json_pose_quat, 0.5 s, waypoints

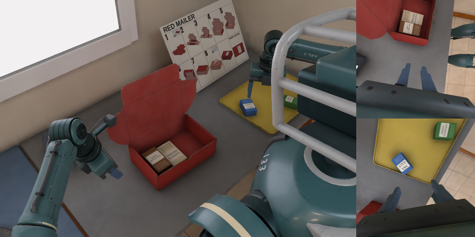R 418 -333 131, 0 -1 -100, -77 -64 0, 79. L 432 245 163, 0 -38 -93, -100 0 0, 28. Base. Camera -74 416 836, 57 -44 -69, -61 -79 -1
{"right": {"position": [0.418, -0.333, 0.131], "rotation": [0.003, 0.906, -0.424, 0.001], "gripper": 0.079}, "left": {"position": [0.432, 0.245, 0.163], "rotation": [0.135, 0.693, -0.695, 0.136], "gripper": 0.028}, "base": [0.000, 0.000, 0.000]}

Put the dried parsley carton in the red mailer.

{"right": {"position": [0.395, -0.475, 0.104], "rotation": [0.007, 0.829, -0.559, 0.000]}, "left": {"position": [0.432, 0.245, 0.162]}}
